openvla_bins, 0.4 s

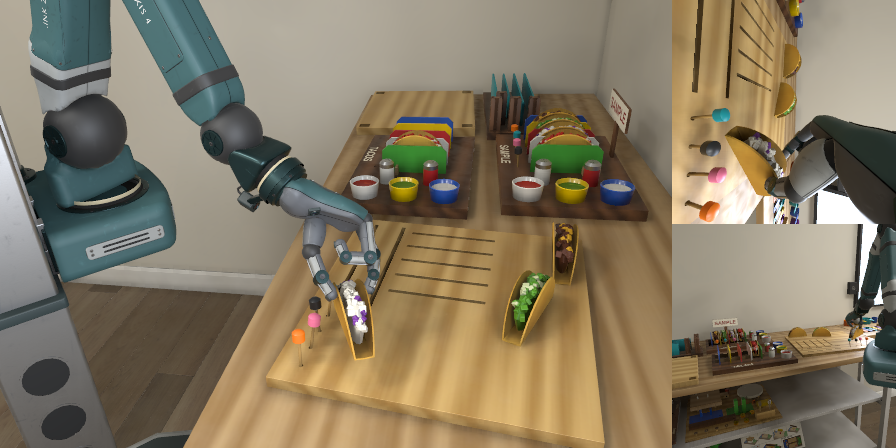R 16 75 673, 17 96 -24, 98 -14 14, 18, tips 15 24 124, 15 70 125, 6 44 69. Base. Camera 495, -6 -88 -46

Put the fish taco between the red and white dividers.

129 91 120 128 123 125 8 128 128 128 128 128 128 128 128 128 128 128 128
